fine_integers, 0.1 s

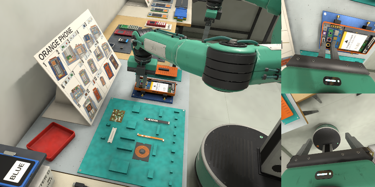R 440 -105 958, 0 0 -100, 0 -100 0, 110. L 640 286 846, 0 -1 -100, -99 -16 0, 15. Base. Camera 423 982 1406, 23 -73 -64, -94 -34 6
44042,-10468,95793,31394,-2,-54,11000,63972,28586,84564,23869,-20373,123,1474,0,0,0

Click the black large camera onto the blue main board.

43959,-10462,95874,31400,4,-17,11000,63919,28539,84828,23870,-20394,170,0,-5,-7,0
